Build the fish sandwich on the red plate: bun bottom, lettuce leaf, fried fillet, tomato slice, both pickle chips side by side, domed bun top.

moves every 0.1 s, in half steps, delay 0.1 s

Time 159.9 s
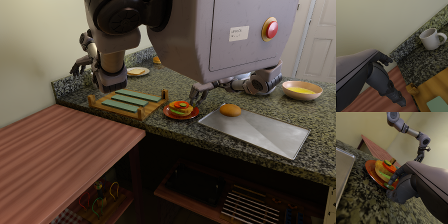C528 R534626511455588483418452468002t516536623i522562624m505544569r489540561l473538555e597574459 L400591517479597508584522451096t515512623i526395624m505394625r484394622l460398603e455558421

R509502502492508520500t500506499i499493498m500500497r500501497l500501498
R509502502494508519500i499493498m500500497r500501497l500501498
R510502504495508517500t501501500i500497499r500501499
R510502504495506514500i500496499l500501499
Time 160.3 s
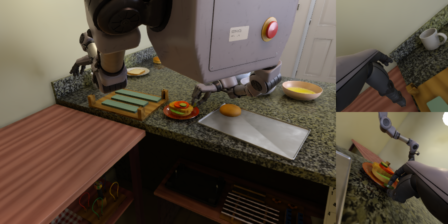C528 R535626511442579482424439476000t515539622i522561624m505544565r488541557l473539553e596574459 L400591517479597508584522451096t515512623i526395624m505394625r484394622l460398603e455558421

R509502505496506513500m500500501r500501501l500501500
R507500504498506511500t500502500i500494499
R506500503498504509500t500503499i500492498m500501500
R506502503499502507500t500504499i499491498m500501499r500500499l500500499
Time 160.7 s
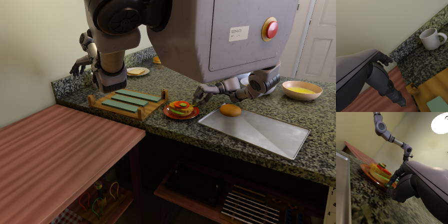C528 R536626512435574482429432481000t516540622i522561625m505544566r488542558l472539553e595574460 L400591517479597508584522451096t515512623i526395624m505394625r484394622l460398603e455558421

R503502503499500504500t500505499i499490497m500501498
Rt500504499i499491497r500501498
Rt500502500i499492498m500500498l500501499
Rt500499500i499494498m500500499
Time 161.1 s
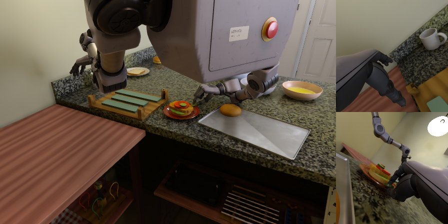C528 R537626512433572482431430481000t515541622i522561625m505545563r488543556l472540552e594574460 L400591517479597508584522451096t515512623i526395624m505394625r484394622l460398603e455558421

Rt500498501i500495499m500499501r500499501l500500501
Rm500499503r500499502
Rr500499503l500499502
R500500500500500500500m500500502
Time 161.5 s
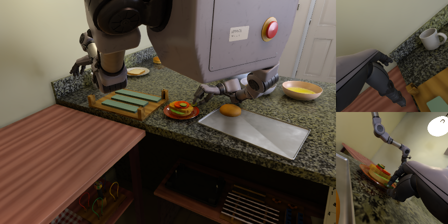C528 R537626512433572482431430481000t515539623i522561626m505544566r488542558l472540553e594574460 L400591517479597508584522451096t515512623i526395624m505394625r484394622l460398603e455558421

Rt500501500m500500502l500499501
R499500499r500499501
R499498499499500501500l500500501
R499498499
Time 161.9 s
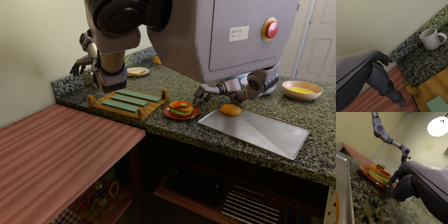C528 R536625512432571482431430482000t515539624i522560625m505544567r488541560l473539554e594574460 L400591517479597508584522451096t515512623i526395624m505394625r484394622l460398603e455558421

R497496497
R497496497
R497494497
R496492499
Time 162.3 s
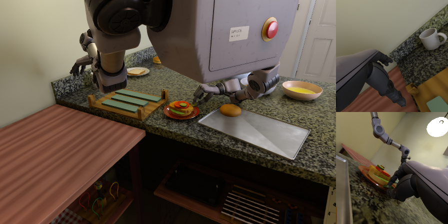C528 R536624511432571482431430482000t515538624i521558625m505544567r488541560l473539554e595574459 L400591517479597508584522451096t515512623i526395624m505394625r484394622l460398603e455558421

R496490499i500497499
R497490497
R499492499
R499492499r500500501
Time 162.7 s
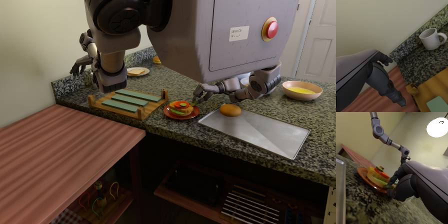C528 R535623511432571481431430482000t515538624i521558625m505544567r488541560l473539554e596574458 L400591517479597508584522451096t515512623i526395624m505394625r484394622l460398603e455558421

R499492499
R499492499m500500501
R500492500
hold
